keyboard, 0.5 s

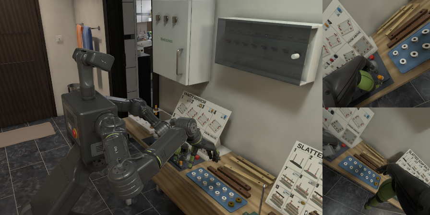R 165 624 923, -1 100 0, 84 1 55, 96, tips 15 -12 123, 21 106 124, 4 106 125, -13 107 122, -28 104 102. L 103 785 1178, 0 100 0, -84 0 -54, 10, tips 15 -29 125, 15 -65 126, 6 -44 74, -10 -40 66, -22 -39 59. Base. Camera 831, 0 38 92, 100 0 0

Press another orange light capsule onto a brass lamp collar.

L> f9 x2 thumb 0 -2 0 index 1 3 0
